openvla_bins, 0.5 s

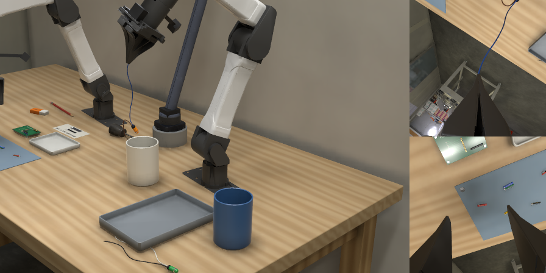R -592 -109 1804, -2 96 27, 57 23 -78, 75. L -166 -173 1423, -62 76 17, 66 63 -41, 0. Camera 681, 1 -93 -36

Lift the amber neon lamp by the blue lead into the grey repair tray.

128 128 128 128 128 128 255 145 135 89 135 58 114 0
